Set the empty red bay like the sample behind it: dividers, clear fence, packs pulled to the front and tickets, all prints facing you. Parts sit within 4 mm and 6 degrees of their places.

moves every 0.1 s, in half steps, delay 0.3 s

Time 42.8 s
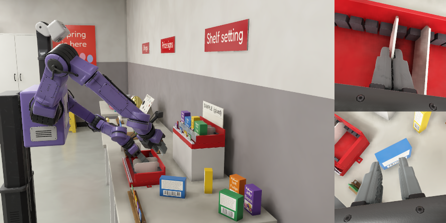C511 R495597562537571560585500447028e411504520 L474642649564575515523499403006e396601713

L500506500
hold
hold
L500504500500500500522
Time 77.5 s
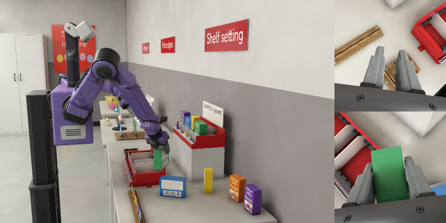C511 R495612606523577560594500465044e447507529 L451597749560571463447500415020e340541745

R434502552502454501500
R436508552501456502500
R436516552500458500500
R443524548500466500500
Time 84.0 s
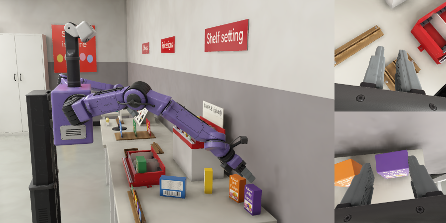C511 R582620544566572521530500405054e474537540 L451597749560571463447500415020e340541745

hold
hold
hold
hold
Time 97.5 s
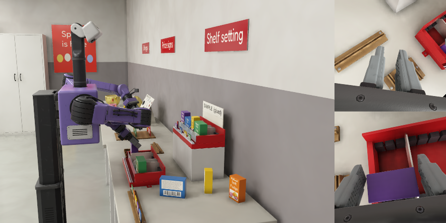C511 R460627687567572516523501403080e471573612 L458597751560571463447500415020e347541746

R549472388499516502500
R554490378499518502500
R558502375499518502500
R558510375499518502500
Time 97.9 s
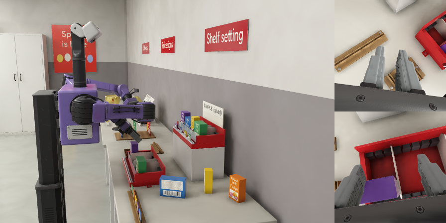C511 R463617677567573513518501402080e476565607 L458597751560571463447500415020e347541746

R558514375498518501500
R558514375498518501500
R559514375499518502500
R559516375499518502500
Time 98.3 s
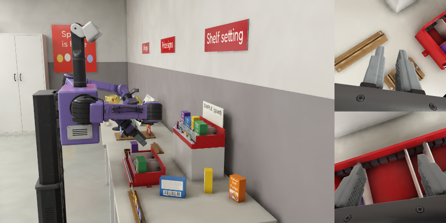C511 R472617657567574506508501400080e484562590 L458597751560571463447500415020e347541746

R560516376499516502500
R558516377499516502500e482510359
R556514378499516502500e470508361
R556514378499516502500e457510358
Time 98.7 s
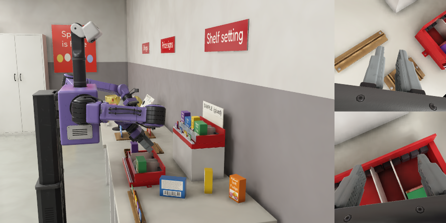C511 R482619636566575499498501400080e488562568 L458597751560571463447500415020e347541746

R556514378499516502500
R556514378500516500500
R556514378500516500500
R555514380500514500500
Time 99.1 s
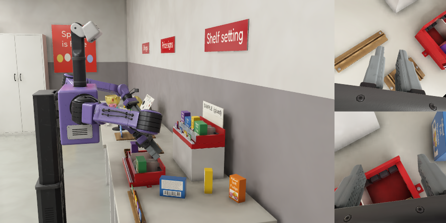C511 R492622616565576493489500401080e484563544 L458597751560571463447500415020e347540746

R553512387499512502500
R548512399499510502500
R537508420500508500500
R528506444500506500500
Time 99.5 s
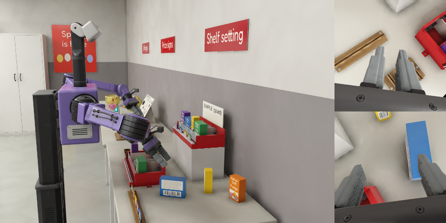C511 R502624595563576488481500402080e472564522 L458597751560571463447500415020e347540746

R514502469
hold
hold
hold
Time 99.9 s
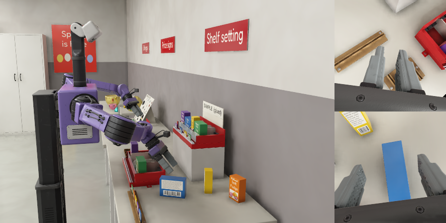C511 R508626582562577485476500403080e461563511 L458597751560571463447500415020e347540746

R508520498500500500495
R513538496
R517552495499500498495
R518554497
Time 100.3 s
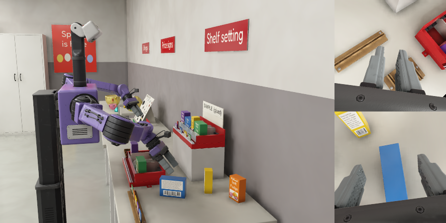C511 R509626582562577485476500403079e459562510 L458597751560571463447500415020e347540746

R514552498
R512550497
R510546497
R508540498e501522504
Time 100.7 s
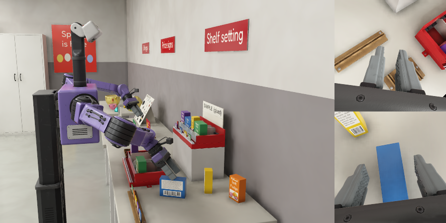C511 R512634581563576485476500403070e461564511 L458597751560571463447500415020e347540746

R506526498e501514502
hold
hold
hold
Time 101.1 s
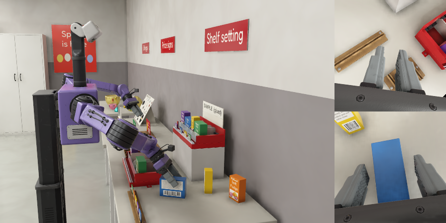C511 R513641581563576484476500403070e462567513 L458597751560571463447500415020e347540746

R498500501500500500495
hold
hold
R500500500500500500495
hold
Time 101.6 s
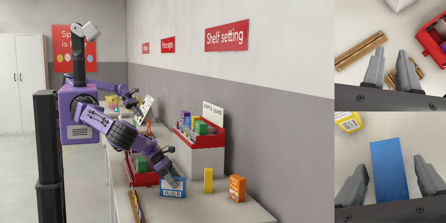C511 R514642581563576485476500403069e462568513 L458597751560571463447500415020e347540746

R500500500500500500495
hold
R500500500500500500495
hold
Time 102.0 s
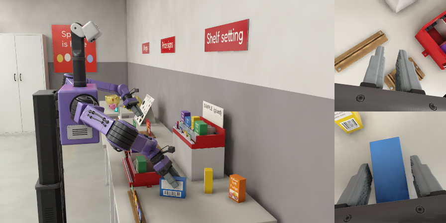C511 R513642581563576485476500403060e462568513 L458597751560571463447500415020e347540746

R500500500500500500495
hold
R500498500500500500495
hold
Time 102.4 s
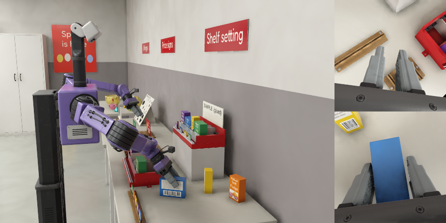C511 R513642581563576485476500403050e462568513 L458597751560571463447500415020e347540746

hold
R500496500500498500500
R501476502500494500495
R500450508500488500500
R498422530500478500504
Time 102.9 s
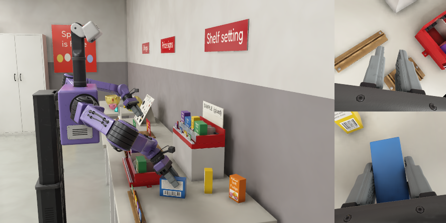C511 R513642581563576485476500403044e462568513 L458597751560571463447500415020e347540746

R496406551500466500500
R495412570500458500500
R494428579500452500500
R492446588500452500500
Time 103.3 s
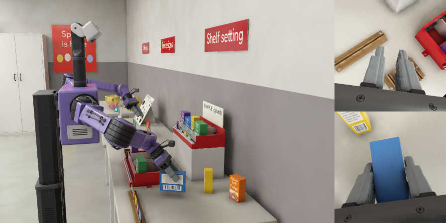C511 R513634583564576490485500401044e460566511 L458597751560571463447500415020e347540746

R490456595502450499500
R488462601502452499500
R485466606502452499500e536498531
R479468606500452500500e538504539
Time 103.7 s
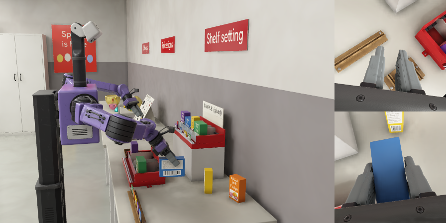C511 R512622597564577507512500401044e461562512 L458597751560571463447500415020e347540746

R472470606500450500500e537504541
R463472602500450500500e536494538
R457472598502452499500e533492536
R451472589502452499500e527494536
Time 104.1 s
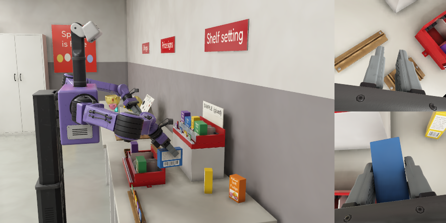C511 R509616614559577525539500408044e467561517 L458597751560571463447500415020e347540746

R449474583502452499500 Le500500500
R443474577500452500500
R440478574500452500500
R435474571500452500500
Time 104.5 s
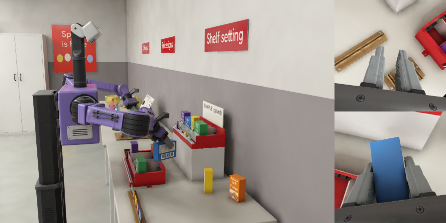C511 R502612631550576541563500422044e473561524 L458597751560571463447500415020e347541746

R429476571501450502500
R424476570502450499500
R420478569502450499500
R419482565500452500500
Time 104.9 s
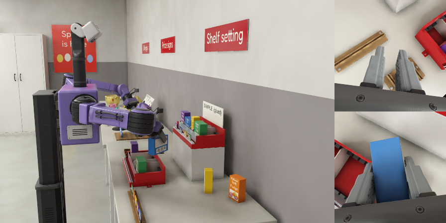C511 R492608643537576553582500443044e477560530 L458597751560571463447500415020e347541746

R420488563501452502500
R425494557501452502500
R430504554500452500500
R433518549500452500500
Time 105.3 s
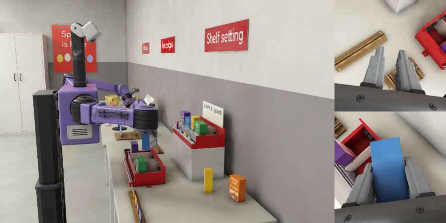C511 R478605655520576561595500469044e481558537 L458597751560571463447500415020e347541746

R438532545500452500500
R446552536502454499500
R458566527502458499500
R471566517500468500500
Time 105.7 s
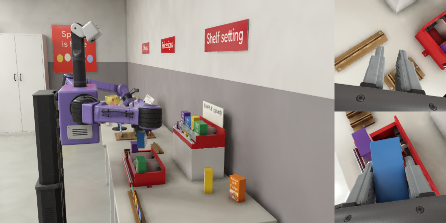C511 R467606664502577564600500496044e484559546 L458597751560571463447500415020e347541746

R483554507501478502500
R494532502500488500500
R498514499
R499504498
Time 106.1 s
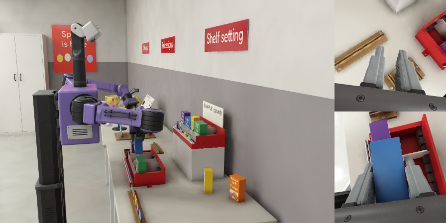C511 R460616668487576563598500519044e486563552 L458597751560571463447500415020e347541746

hold
hold
hold
R499512498
